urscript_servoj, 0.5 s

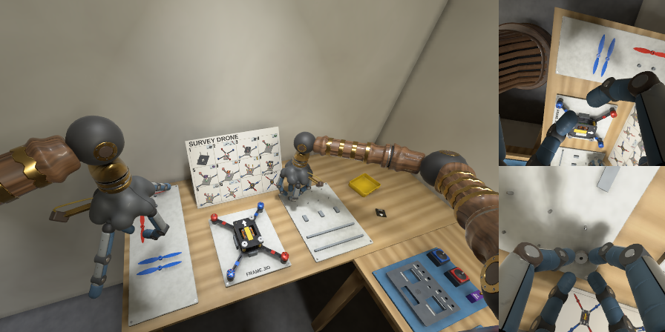R joints 50 74 -101 91 74 -80 -26, 706 -286 48, -1 0 -100, 34 94 0, 31, tips 0 -26 179, 26 0 179, 0 25 179, -26 0 179. L joints 70 93 -83 134 97 -93 -58, 495 292 320, 0 0 -100, 54 84 0, 24, tips 0 22 163, 145 0 158, 0 -22 163, -146 0 158. Torso joints 430. Base. Camera 116 170 852, 68 -28 -68, -33 -94 6
servoj([0.8702, 1.2890, -1.7621, 1.5924, 1.2831, -1.3934, -0.4452]) # right
rq_move(214) # right
set_thumb([0.000, -0.026, 0.179]) # right
set_index([0.026, 0.000, 0.179]) # right
set_middle([0.000, 0.025, 0.179]) # right
set_ring([-0.026, 0.000, 0.179]) # right
servoj([1.2146, 1.6284, -1.4497, 2.3327, 1.6922, -1.6208, -1.0182]) # left
rq_move(224) # left
set_thumb([0.000, 0.022, 0.163]) # left
set_index([0.145, 0.000, 0.158]) # left
set_middle([0.000, -0.022, 0.163]) # left
set_ring([-0.146, 0.000, 0.158]) # left
set_torso([0.430])
set_base([0.000, 0.000, 0.0000])

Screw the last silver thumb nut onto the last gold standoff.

servoj([0.8605, 1.2643, -1.7977, 1.5556, 1.2576, -1.3489, -0.4606]) # right
set_index([0.025, 0.000, 0.179]) # right
set_middle([0.000, 0.025, 0.178]) # right
servoj([1.2145, 1.6290, -1.4488, 2.3324, 1.6933, -1.6212, -1.0182]) # left
set_thumb([0.000, 0.023, 0.163]) # left
set_index([0.146, -0.001, 0.158]) # left
set_middle([0.000, -0.021, 0.163]) # left
